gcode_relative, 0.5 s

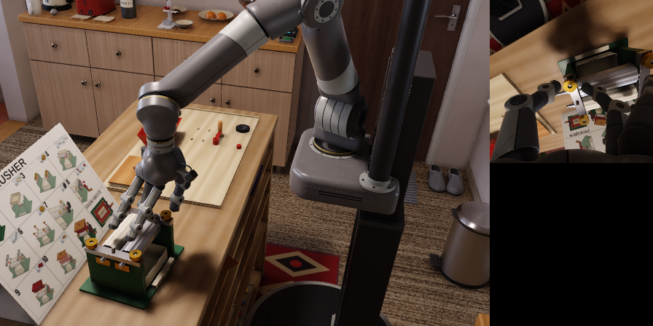R 430 367 150, 0 0 -100, 43 90 0, 37, tips 0 -32 176, 30 125 157, 0 29 178, -30 124 157. Base. Camera 37 1229 877, 19 -82 -53, -97 -25 4

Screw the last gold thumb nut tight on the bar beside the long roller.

G91 G1 X-1.2 Y0.0 Z-0.7 A0.0 B-0.1 C58.6 S37.5
